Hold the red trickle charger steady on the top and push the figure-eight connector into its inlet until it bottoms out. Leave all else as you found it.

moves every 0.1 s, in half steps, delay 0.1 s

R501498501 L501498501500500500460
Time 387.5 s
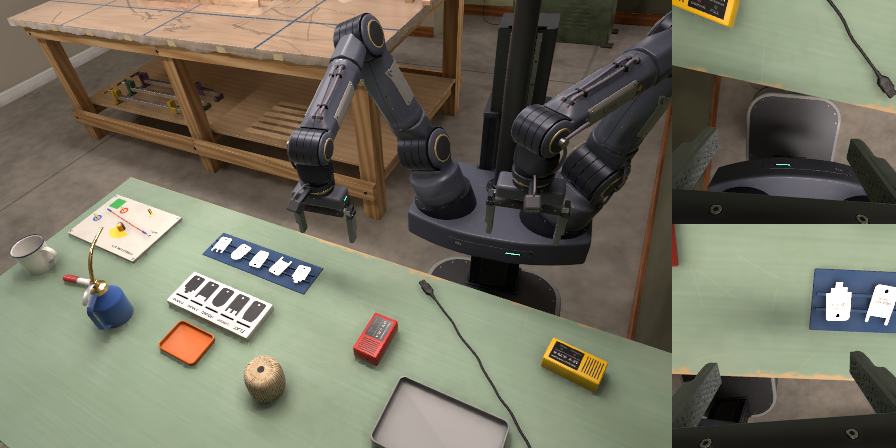C542 R474678442500600500408500538110e501599512 L570665415500600500408500539110e638595453

L500498503500502500460
L497500503500506500460
L491500503500516500500
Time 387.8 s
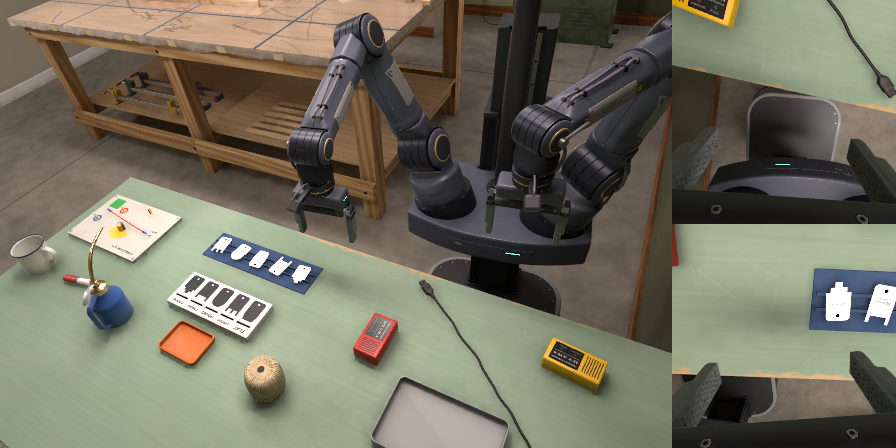C542 R474678442500600500408500538110e501599512 L570665416500600500408500540110e637595453

L486498503500524500460
L480498505500536500460
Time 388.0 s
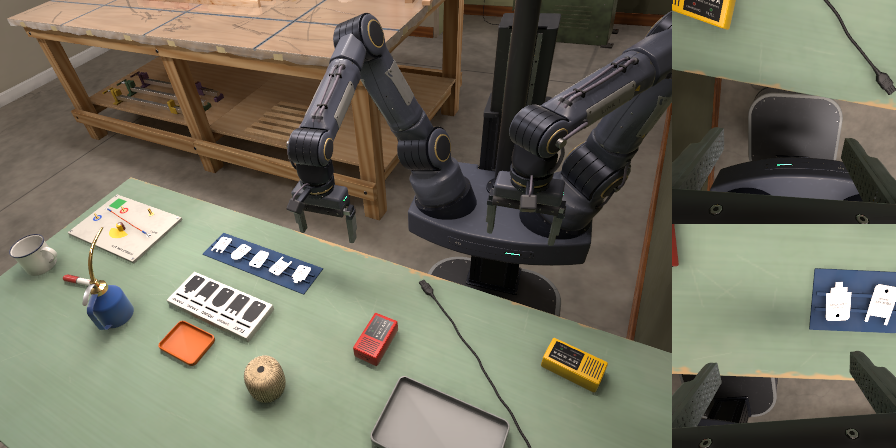C542 R474678442500600500408500538110e501599512 L569665416500600500410500544093e637595452

L473500507500546500463
L466502508499556501500
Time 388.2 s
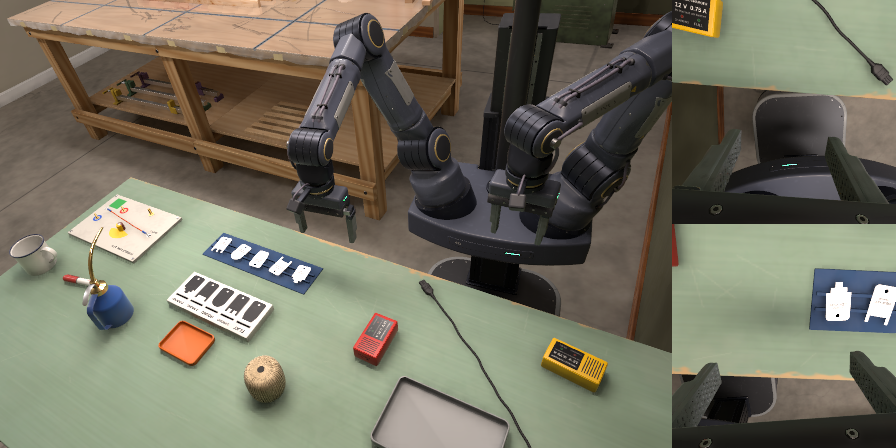C542 R474678442500600500408500538110e501599512 L567665416501600500416500555064e635595452

L460506508499564501500
L457514508500570500500
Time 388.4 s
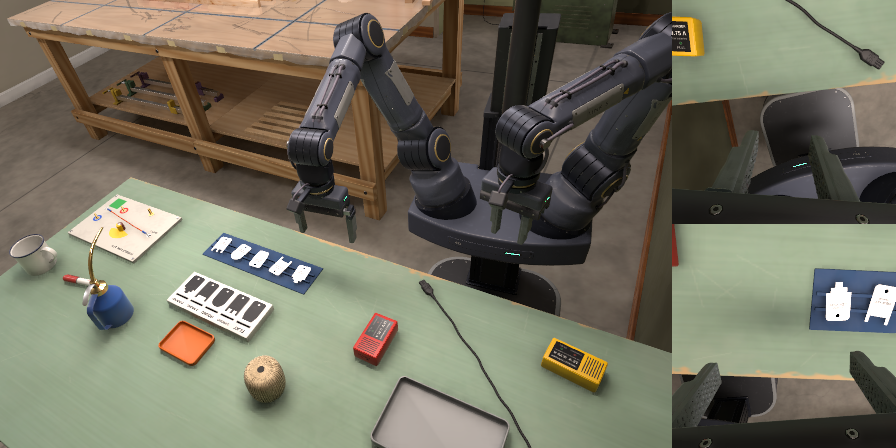C542 R474678442500600500408500538110e501599512 L563666417500600500429500570042e633595450

L456522509500574500500
L453532509500576500500
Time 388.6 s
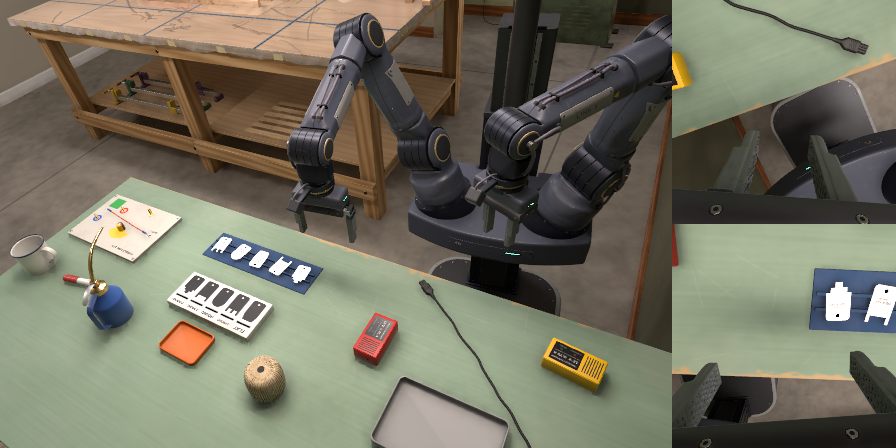C542 R474678442500600500408500538110e501599512 L558667417500600500449500586042e629596448

L453542509500576500500
L452550511500578500500
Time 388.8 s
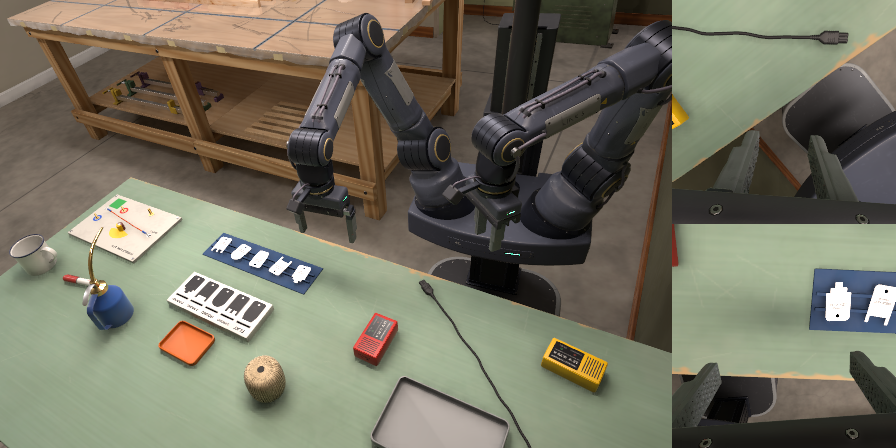C542 R474678442500600500408500538110e501599512 L553670418500600500474500597042e625597445

L453552509499576501500
L455552511499576501500
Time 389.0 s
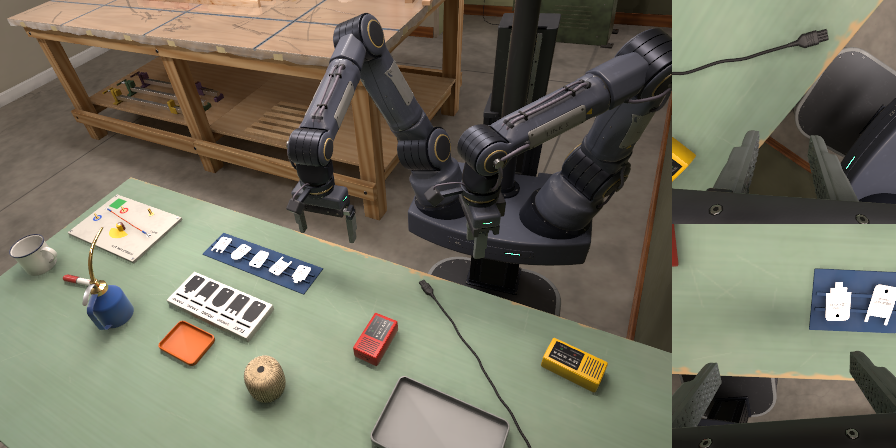C542 R474678442500600500408500538110e501599512 L548675419501600500502500600042e620598442

L456552509500574500500
L456554509501574501500
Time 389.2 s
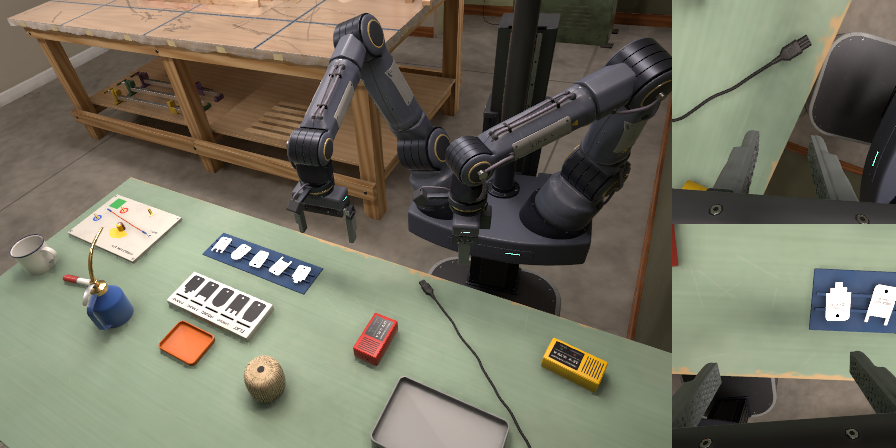C542 R474678442500600500408500538110e501599512 L543681420501600500530500595042e616600439

L455552508501572501500
L459552509499568501500
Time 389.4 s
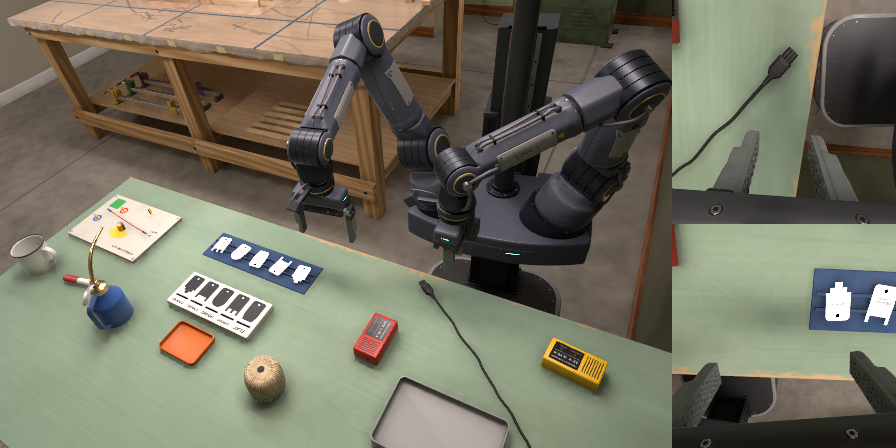C542 R474678442500600500408500538110e501599512 L537689421500600500560499580042e608605433

L465550507499560501500
L473542507499548501500
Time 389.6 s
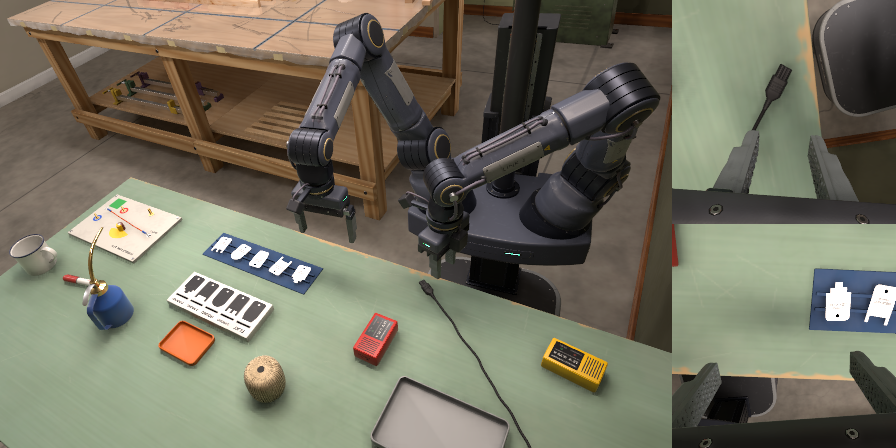C542 R474678442500600500408500538110e501599512 L533693422501600500574500567042e606607432

L477534505500538500500
L484524504500528500500
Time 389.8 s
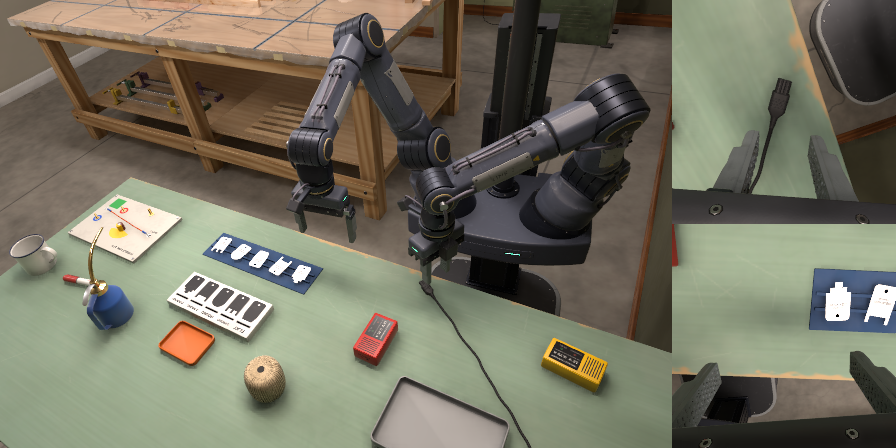C542 R473678442500600500408500538110e501599512 L530698422500600500585500552042e602610430

L491516503501518501500
L497508503500508503500
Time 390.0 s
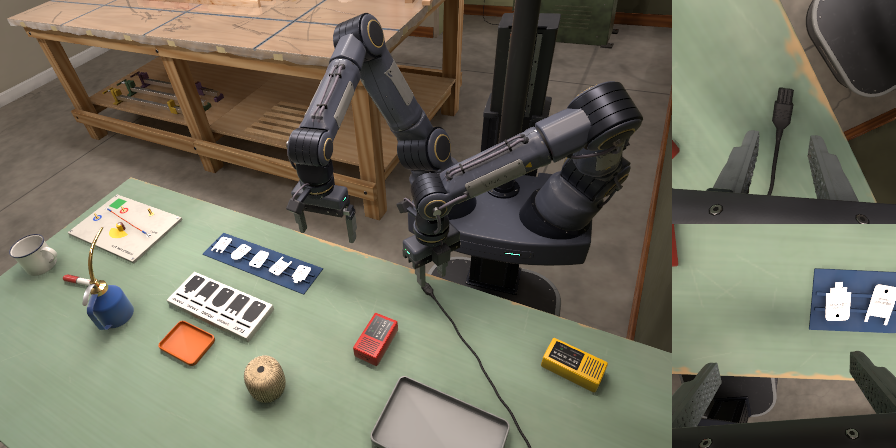C542 R473678442500600500408500538110e501599512 L528701423501600500591499543042e600612428

hold
hold
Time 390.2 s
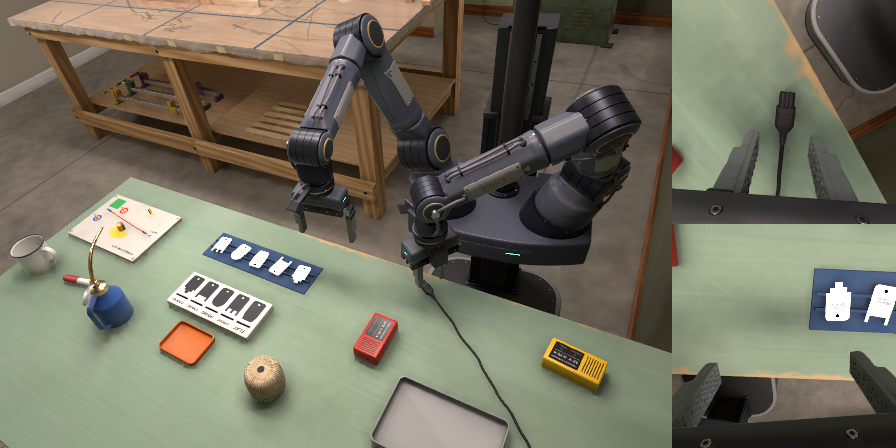C542 R474678442500600500408500538110e501599512 L527702423500600500592500539042e599612428

L503498500500500500500
hold
L501500501
L501510504
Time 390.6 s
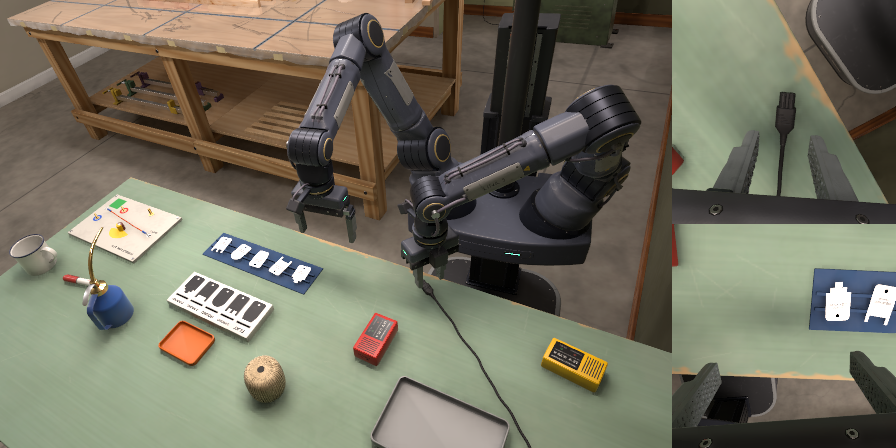C542 R474678442500600500408500538110e501599512 L527702423500600500592500539042e599612428

L501522504
L501536507
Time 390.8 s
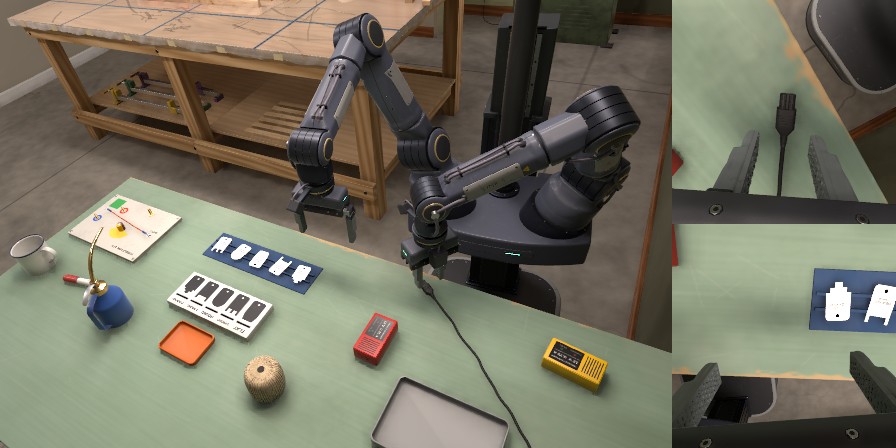C542 R474678442500600500408500538110e501599512 L527703423500600500592500539042e598613427

L500542506
L501536504
